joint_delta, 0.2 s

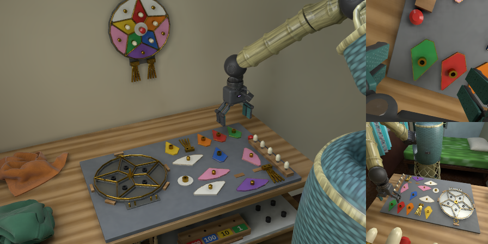R joints 138 23 17 97 -37 -52 32, 782 -275 864, -2 0 -100, 15 99 -1, 112. Torso joints 487. Camera -221 667 1626, 72 -49 -49, -58 -81 -3

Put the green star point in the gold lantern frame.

R498500485496515513480500
